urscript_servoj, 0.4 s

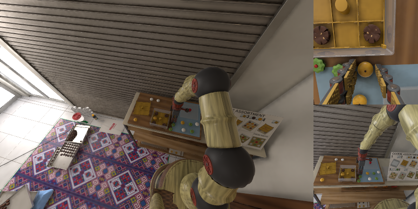R joints -14 22 38 95 -1 26 -71, 521 110 46, -1 0 -100, 100 -9 -1, 39. Torso joints 301. Base. Camera 36 182 945, 56 9 -83, 15 -99 -1
servoj([-0.2407, 0.3862, 0.6578, 1.6601, -0.0141, 0.4514, -1.2306])
rq_move(180)
set_torso([0.301])
set_base([0.000, 0.000, 0.0000])

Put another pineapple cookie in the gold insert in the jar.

servoj([-0.2406, 0.3851, 0.6583, 1.6615, -0.0137, 0.4502, -1.2307])
rq_move(200)
set_base([0.000, 0.000, -0.0001])
